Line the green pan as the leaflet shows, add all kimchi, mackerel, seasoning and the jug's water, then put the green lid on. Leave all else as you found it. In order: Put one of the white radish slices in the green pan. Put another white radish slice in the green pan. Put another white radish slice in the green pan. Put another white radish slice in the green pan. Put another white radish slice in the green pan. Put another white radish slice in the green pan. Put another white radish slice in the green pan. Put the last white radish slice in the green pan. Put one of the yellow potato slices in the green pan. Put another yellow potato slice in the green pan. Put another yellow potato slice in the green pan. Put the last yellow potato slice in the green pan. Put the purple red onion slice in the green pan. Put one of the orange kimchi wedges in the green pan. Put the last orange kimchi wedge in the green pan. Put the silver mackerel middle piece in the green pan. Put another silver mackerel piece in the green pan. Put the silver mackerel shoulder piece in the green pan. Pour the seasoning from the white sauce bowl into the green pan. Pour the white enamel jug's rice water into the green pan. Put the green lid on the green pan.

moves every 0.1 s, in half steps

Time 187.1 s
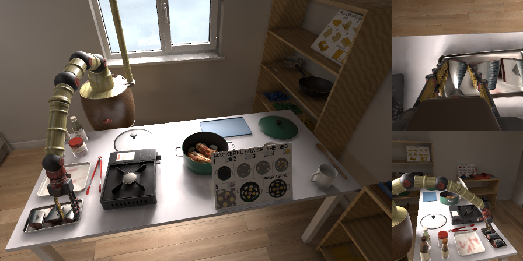C539 R347746394506594465402500482054e338627510

hold
R499496503500500500470
hold
hold
hold
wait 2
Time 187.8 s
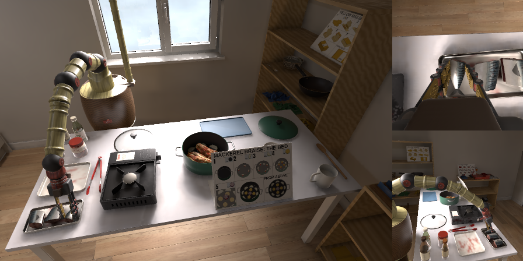C539 R347746394506594465402500483037e338627510

R500496504
hold
hold
hold
R499494503
R499486503500500500497
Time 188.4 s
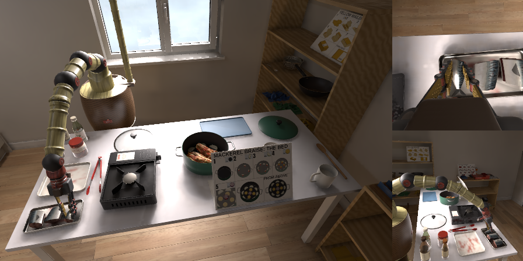C539 R347745394506594465402500482027e338627510

R499472503
R502452504499498498500
R511432508
R523422515500496500500
R538422521500492500500
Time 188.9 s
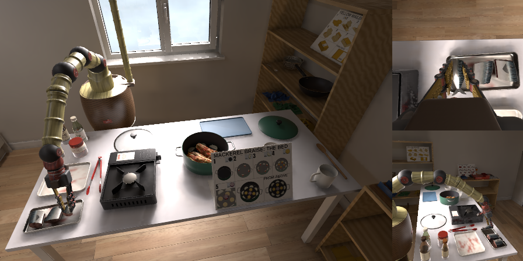C539 R351731396508593465402500480027e339616513

R550426526500492500500
R556428530500492500500
R561432531500490500500
R565444534502490499500
R571462537502490499500
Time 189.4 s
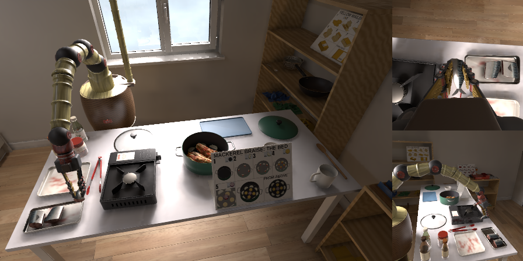C539 R367714404511593465404500472026e345600520

R578476541500490500500
R584488544500490500500
R587494545502490499500
R587496545502488499500
R586496543500488500500
